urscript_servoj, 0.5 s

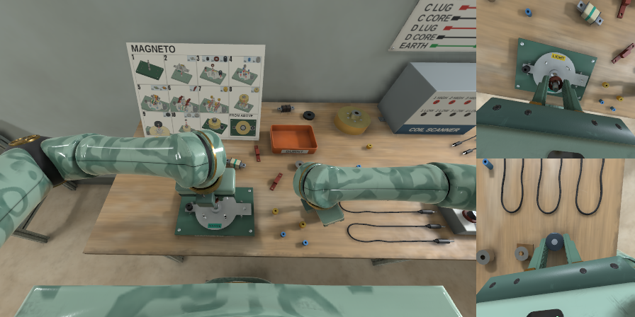R joints 64 44 -94 128 100 -138 35, 329 -239 23, 10 -41 -91, -97 -24 1, 30. L joints 69 25 -82 130 105 -130 -35, 333 61 102, 15 -1 -99, -1 -100 1, 27. Torso joints 333. Base. Head 0 55. Camera 140 0 538, 57 0 -82, 0 -100 0
servoj([1.1230, 0.7609, -1.6444, 2.2297, 1.7503, -2.4168, 0.6105]) # right
rq_move(185) # right
servoj([1.2065, 0.4342, -1.4349, 2.2605, 1.8407, -2.2625, -0.6174]) # left
rq_move(193) # left
set_torso([0.333])
set_base([0.000, 0.000, 0.0000])
set_head([0.0005, 0.9615])

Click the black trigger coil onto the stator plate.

servoj([1.1240, 0.7613, -1.6446, 2.2307, 1.7513, -2.4171, 0.6112]) # right
rq_move(255) # right
servoj([1.0931, 0.4441, -1.4344, 2.2246, 1.6983, -2.2374, -0.6987]) # left
rq_move(217) # left
